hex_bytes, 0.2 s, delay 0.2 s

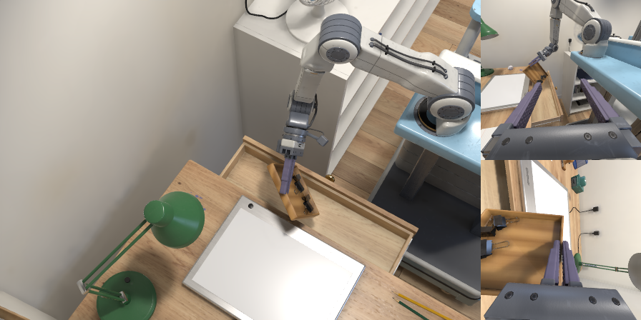R 56 1373 597, -20 48 -86, -42 -83 -36, 5. L 553 1217 395, -65 18 74, 73 -13 67, 80. Camera 1630, -4 89 45, 100 5 0

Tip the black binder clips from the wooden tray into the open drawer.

8F27B37D976385664BFFF800800800800800800000
